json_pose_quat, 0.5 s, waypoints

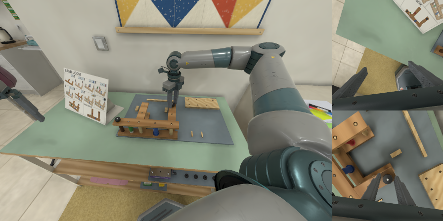R 575 -324 138, 0 0 -100, 33 -94 0, 42. L 632 336 252, 0 0 -100, 0 -100 0, 128. Base. Head -28 43. Camera 126 -39 583, 64 -34 -69, -47 -88 0
{"right": {"position": [0.575, -0.324, 0.138], "rotation": [0.001, -0.986, -0.168, 0.002], "gripper": 0.042}, "left": {"position": [0.632, 0.336, 0.252], "rotation": [0.000, 1.000, 0.000, -0.001], "gripper": 0.128}, "base": [0.000, 0.000, 0.000], "head": [-0.488, 0.756]}

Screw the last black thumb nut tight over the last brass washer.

{"right": {"position": [0.575, -0.323, 0.139], "rotation": [-0.001, -0.983, -0.185, 0.000], "gripper": 0.000}}
